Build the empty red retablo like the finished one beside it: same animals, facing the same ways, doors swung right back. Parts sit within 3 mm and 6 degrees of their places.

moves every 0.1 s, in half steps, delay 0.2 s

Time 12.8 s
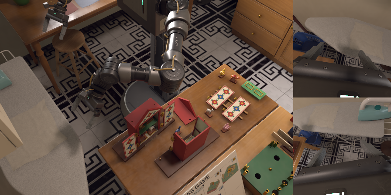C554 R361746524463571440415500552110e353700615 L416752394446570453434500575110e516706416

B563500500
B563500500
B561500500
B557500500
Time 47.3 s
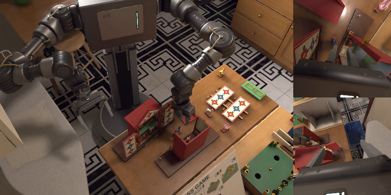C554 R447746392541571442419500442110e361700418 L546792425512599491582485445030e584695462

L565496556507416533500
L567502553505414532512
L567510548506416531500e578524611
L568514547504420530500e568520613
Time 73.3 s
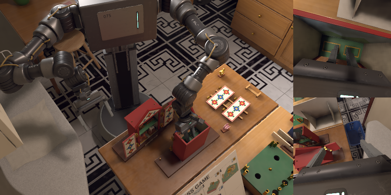C554 R447746392541571442419500442110e361700418 L551799399525591467421500439030e574705456

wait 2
L498484504e501480498
L494464506e501468498
L491444509
L490436515
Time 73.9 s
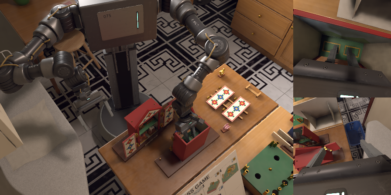C554 R448746392541571442419500442110e361700418 L551796399525591467421500439030e574702456

L490430515502498501500e504450502
L489432517502492501500e492438498
L486454517500474504500e474436490
L483482523501452507500e456456480
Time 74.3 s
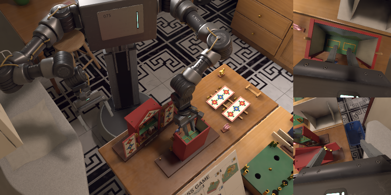C554 R448746392541571442419500442110e361700418 L549782402525591468422499437030e574692456

L480506523501430510500e442480473
L481522526503418511500e438492472
L483532527502412513500e445504476
L481532526502410513512e453508481
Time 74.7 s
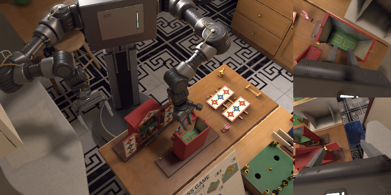C554 R447746392541571442419500442110e361700418 L545781406530593478450496414030e564686452

L481532526501410514500e463516484
L479534525501410514500e476524489
L480534523500410512500e488534493
L480538523500414512500e495536497
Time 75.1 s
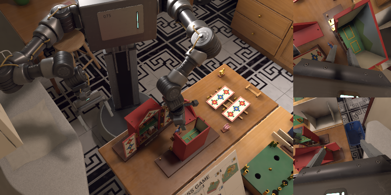C554 R447746392541571442419500442110e361700418 L542788411529596499511495401042e556689448

L479550525500426512500e504538500
L480562528501442510500e507546499
L486566525502466505500
L495560518
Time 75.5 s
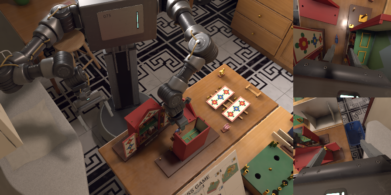C554 R447746392541571442419500442110e361700418 L537798417516598514566500424042e556697448

L500538509
hold
hold
hold
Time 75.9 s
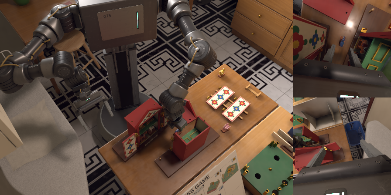C554 R447746392541571442419500442110e361700418 L536807419515598515570500428042e556704448

hold
L503522504498504499500
L506544506498506499500
L507558508500506500500
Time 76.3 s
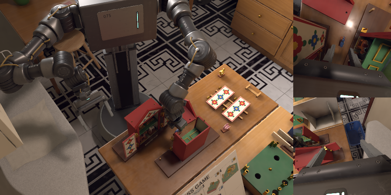C554 R447746392541571442419500442110e361700418 L536808419515598514569500428042e556704448

L508552507500506500500
L505540507
L504526505
hold
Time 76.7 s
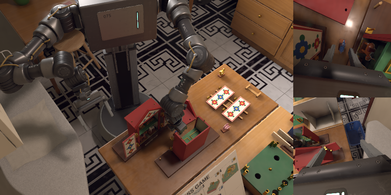C554 R447746392541571442419500442110e361700418 L538819421516598514566500425042e555712449

hold
hold
L500500500499500502467
hold
L499500502500500500500
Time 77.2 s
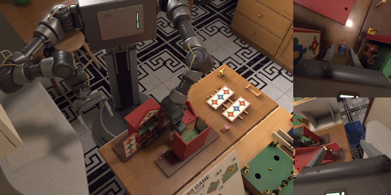C554 R447746392541571442419500442110e361700418 L538820421516598514566500425042e556713449

hold
hold
L500500500
hold
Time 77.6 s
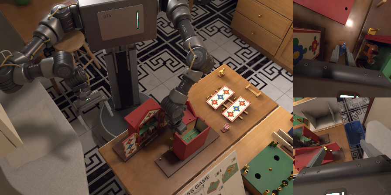C554 R447746392541571442419500442110e361700418 L538820421516598513566500425015e556713449

L500500500500500500494
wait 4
L501476498
L504452497
L509428489500506500500e514440499
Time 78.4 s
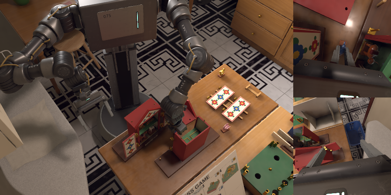C554 R447746392541571442419500442110e361700418 L538820421516598514566500425015e556712449

L512418482500518500500e509430496
L512426479500544500500
L508446486500570500500
L504458489500586500500
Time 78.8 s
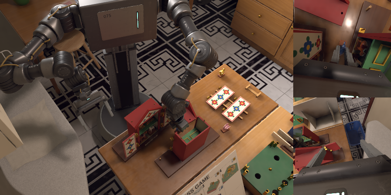C554 R447746392541571442419500442110e361700418 L540805418517598512559499419015e559699449

L501458489500590500500e520456509
L500456491500592500500e525462512
L497458494500592500500e532470516
L494458494498592499500e532464517
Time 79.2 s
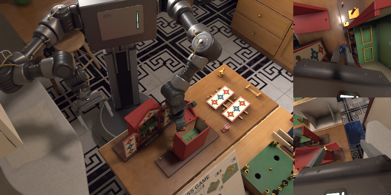C554 R447746392541571442419500442110e361700418 L540796416520598500503499400015e562690450

L491460495500590500500
L489456494500590500500e534466521
L489458496500590500500e541474525
L489458499499592502500
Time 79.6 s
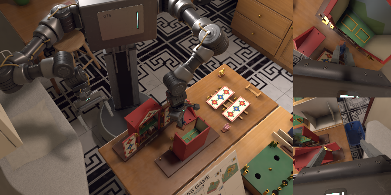C554 R447746392541571442419500442110e361700418 L539788415516598488442499418015e568683454

L488458498499592502500
L485458498500592500500
L482458499500592500500
L481466497502592501500e514466519
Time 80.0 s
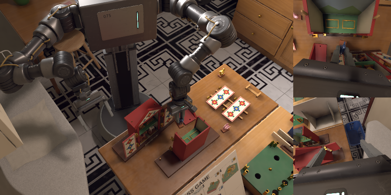C554 R448746392541571442419500442110e361700418 L536779414505598480405499470015e575677459

L482474490502592501500
L493496484500592500500
L502518480500590500500e508522498
L509530480500582500500e510538494
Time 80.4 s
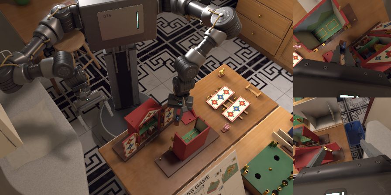C554 R447746392541571442419500442110e361700418 L533773413491598483409499541015e577672462

L513530480497570501500
L525526468495544502500e508534498
L535524453491522500500e506538497
L540524444489506499500
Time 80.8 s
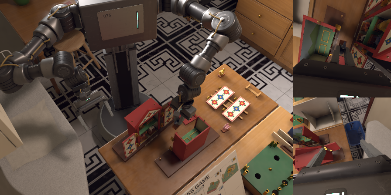C554 R448746392541571442419500442110e361700418 L535778409483598488436499577015e578679461

L540524444487502499500
L530526457486500501500
L519528474486498501500
L508522486488498500500
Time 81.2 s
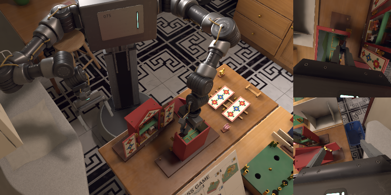C554 R447746392541571442419500442110e361700418 L543783398483597482440504580015e579686460

L504512493
L502506496496500500500
L500506496496500500500
hold
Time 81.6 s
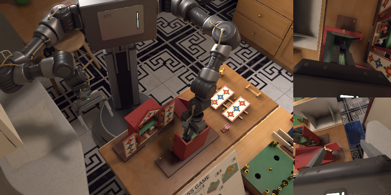C554 R448746392541571442419500442110e361700418 L545787395482595475440509579015e581689461

hold
hold
hold
L500502500
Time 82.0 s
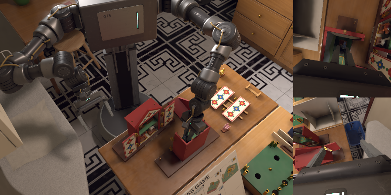C554 R447746392541571442419500442110e361700418 L544788394482595474440511579015e581690461

L500506500
hold
L501506503
hold
L502502505
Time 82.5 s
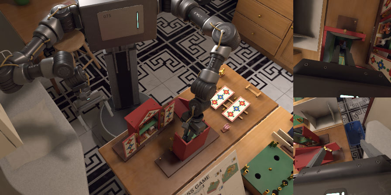C554 R447746392541571442419500442110e361700418 L545789394482595474440511579015e581690461

L501500507
hold
L501500503504500502500
L501502498509502505500
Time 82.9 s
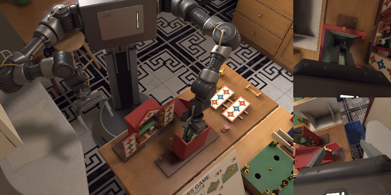C554 R447746392541571442419500442110e361700418 L545790396482595474440511579015e582691461

L500504496514502503500
L501504494518502501500
L499504493517500498500
L498504495515500494500
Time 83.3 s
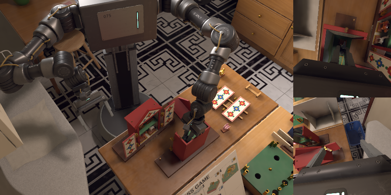C554 R448746392541571442419500442110e361700418 L545790395480596482441502580015e578691458

L497504496508500493500
hold
L500500500
hold
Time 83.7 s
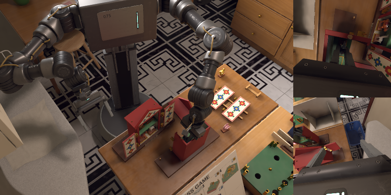C554 R447746392541571442419500442110e361700418 L544791394483598489440499580015e571692455

hold
L500500500500500500510
hold
hold
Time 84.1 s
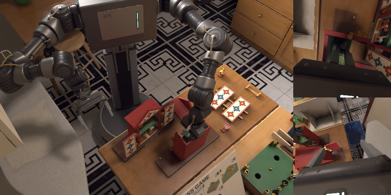C554 R447746392541571442419500442110e361700418 L545791394483598489440499580015e572692455

hold
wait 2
L500484500
L500466500
L500456500
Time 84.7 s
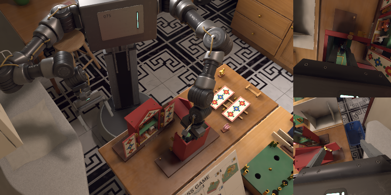C554 R447746392541571442419500442110e361700418 L544791394483598489440499580025e572691455

L499456502
L498456504
L492458510
L482458524
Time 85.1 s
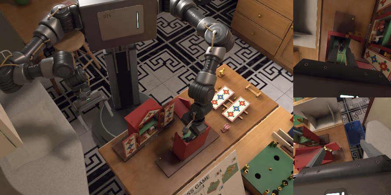C554 R447746392541571442419500442110e361700418 L544782394483598489440499580025e573685456

L472458539
L466462550
L469474556501500498500
L491504570502500496500
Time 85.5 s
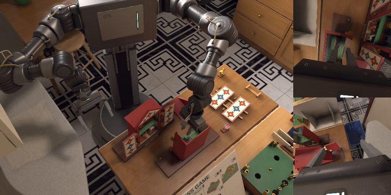C554 R447746392541571442419500442110e361700418 L540774399483598489440499580025e576678460

L515532584503500495500
L536546595504498493500
L548546600502498492500
L552540600502500492500
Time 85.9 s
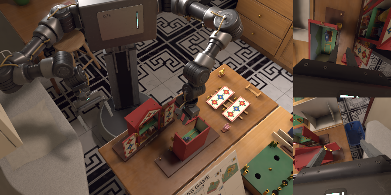C554 R447746392541571442419500442110e361700418 L540776414486599489440500580025e585678466

L553538598502500492500e562528553
L554536596502498492500e562538557
L557536595502498492500
L560534595505500491500e555536562
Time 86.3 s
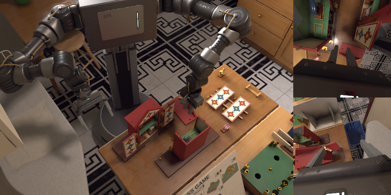C554 R447746392541571442419500442110e361700418 L550784434492599490440503580025e597684476

L560532595505500491514e554540568
L561532597502498492500e552538576
L560530595500498491527e549532582
L561528596502500492500e546532587
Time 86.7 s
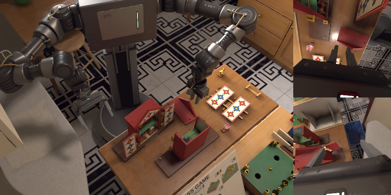C554 R447746392541571443419500442110e361700418 L562791454498600492439505579026e608691490

Re498498499 L561528596502500492500e543540597
L563530597503498490500e536538600
L564528595503498490500e531526602
L563526592502498492500e525522612
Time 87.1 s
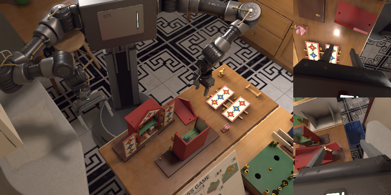C554 R447746392541571442419500442110e361700418 L577798476505600493439508579052e617699510

L562528594502498492500e519528623
L565526598502500492500e510518627
L566524596503500490500
L565524593500498491500
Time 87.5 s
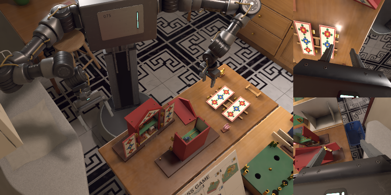C554 R447746392541571443419500442110e361700418 L588803492510599495439510578052e621703534

L565522593500498491500
L565520593502498492500
L565516589502500492500e476484601
L558510573502500492500
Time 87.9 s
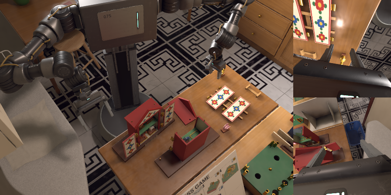C554 R448746392541571442419500442110e361700418 L602807511516599496439513578052e619703559

L547502556501500494500
L527498529
hold
L500500500
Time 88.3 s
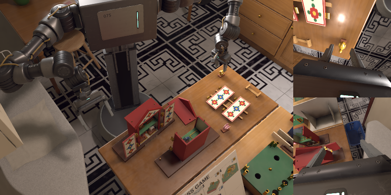C554 R448746392541571442419500442110e361699418 L613809525520598497439515578052e615699572

hold
hold
L503522499
L507546499500502500500
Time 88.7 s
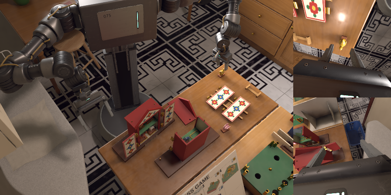C554 R447746392541571442419500442110e361699418 L613809526520598497439515578052e615699573

L510556499
L510552499498502499500
L507540499498502499500
L504526500
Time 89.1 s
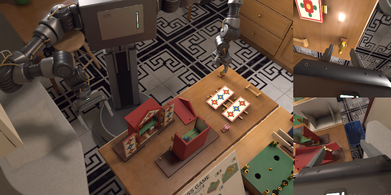C554 R448746392541571442419500442110e361699418 L615819525520598496440515579052e618702565

hold
L498502499
hold
L500500500500500500467
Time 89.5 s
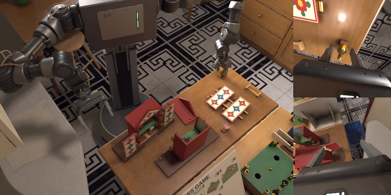C554 R447746392541571442419500442110e361699418 L615822525520598496441516579052e618703562

hold
hold
hold
hold
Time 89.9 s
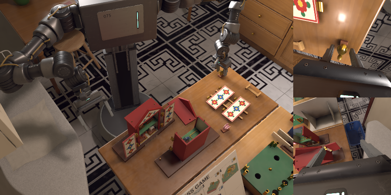C554 R448746392541571442419500442110e361699418 L615823525520598496441516579034e618703562

hold
hold
L500500500500500500493
L500500500500500500504
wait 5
L499478497
L496458486
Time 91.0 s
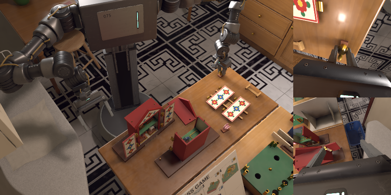C554 R447746392541571442419500442110e361699418 L615823525520598496441516579026e618703562

L486454460
L473462433
L459468413
L448472403
